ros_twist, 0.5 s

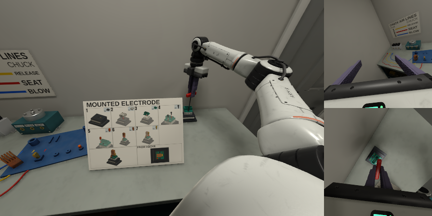R 455 -582 1079, 1 0 -100, -98 18 -1, 15. L 398 491 1341, 94 21 -26, 11 -93 -34, 128. Base. Head -42 34. Camera 136 -59 1373, 62 -55 -56, -67 -74 0

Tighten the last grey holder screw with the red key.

right_twist: {linear: {x: 0.000, y: 0.000, z: 0.000}, angular: {x: 0.01, y: 0.00, z: -1.94}}
right_gripper: {position: 0.000}
left_twist: {linear: {x: 0.000, y: 0.000, z: 0.000}, angular: {x: 0.00, y: 0.00, z: 0.00}}
left_gripper: {position: 0.128}
cmd_vel: {linear: {x: 0.000, y: 0.000}, angular: {z: 0.000}}
head: {pan: 0.00, tilt: 0.00}
